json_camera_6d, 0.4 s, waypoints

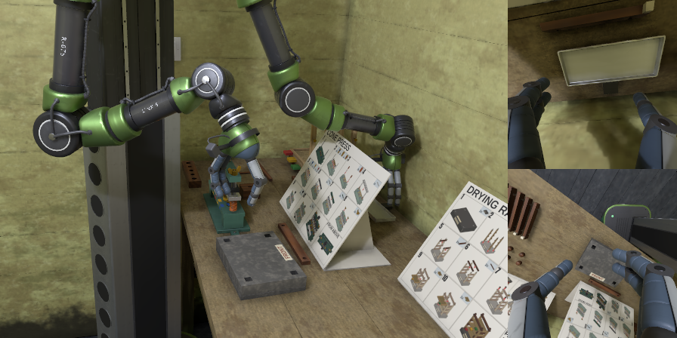R -35 53 1041, -5 93 36, -80 -25 54, 57, tips 0 -38 145, 12 37 146, -12 36 146. L 431 76 1606, -1 94 33, -2 -33 94, 122, tips 0 70 146, 12 -68 147, -12 -69 147. Base. Camera 700, 5 -93 -36
{"right": {"position": [-0.035, 0.053, 1.041], "rotation": [-0.595, 0.260, -0.760, -0.802, -0.249, 0.543], "gripper": 0.057, "thumb": [0.000, -0.038, 0.145], "index": [0.012, 0.037, 0.146], "middle": [-0.012, 0.036, 0.146]}, "left": {"position": [0.431, 0.076, 1.606], "rotation": [-1.000, 0.001, -0.023, -0.022, -0.335, 0.942], "gripper": 0.122, "thumb": [0.000, 0.070, 0.146], "index": [0.012, -0.068, 0.147], "middle": [-0.012, -0.069, 0.147]}, "base": [0.000, 0.000, 0.000]}

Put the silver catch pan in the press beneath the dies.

{"right": {"position": [-0.035, 0.053, 1.041], "rotation": [-0.595, 0.260, -0.760, -0.802, -0.249, 0.543], "gripper": 0.057, "thumb": [0.000, -0.038, 0.145], "index": [0.012, 0.037, 0.146], "middle": [-0.012, 0.036, 0.146]}, "left": {"position": [0.432, 0.096, 1.613], "rotation": [-1.000, 0.011, -0.023, -0.026, -0.340, 0.940], "gripper": 0.122, "thumb": [0.000, 0.070, 0.146], "index": [0.012, -0.069, 0.147], "middle": [-0.012, -0.069, 0.147]}, "base": [0.000, 0.000, 0.000]}
